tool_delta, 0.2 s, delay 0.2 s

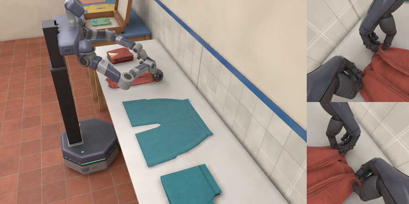R 35 1210 1850, -4 100 6, 61 -3 79, 3, tips 16 42 121, 21 59 124, 4 61 124, -13 59 122, -28 61 110. L -3 1209 1964, 1 100 -7, -99 2 14, 1, tips 16 -43 120, 21 -58 124, 4 -59 124, -13 -59 122, -28 -60 109. Base. Camera 1226, 1 62 79, 100 -1 0

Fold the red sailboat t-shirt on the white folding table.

R500498502500500500497t500507498i499493499m500497500r500498500l500498500 L500502503499500500499t500495499i499505499m500503500r500502500l500501500 B500500500
